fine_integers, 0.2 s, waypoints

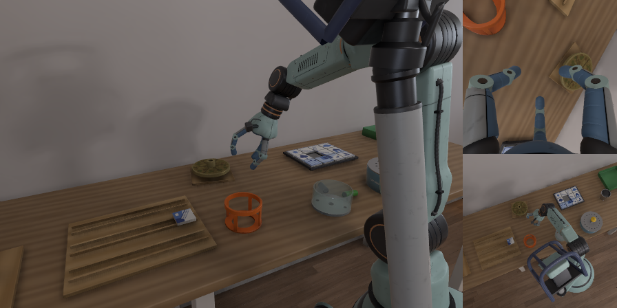R 434 -44 905, 35 22 -91, 85 -48 21, 70, tips 0 -43 147, 38 22 147, -37 21 147. Base. Camera -61 614 1260, 60 -70 -39, -76 -64 -2
43357,-4387,90473,-26112,-15970,-6641,7044,0,-4324,14692,3790,2182,14654,-3693,2140,14689,0,0,0

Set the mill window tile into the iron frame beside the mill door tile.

44264,2025,90318,-24492,-17553,-6898,7084,0,-4348,14695,3802,2181,14647,-3728,2148,14693,-21,11,0
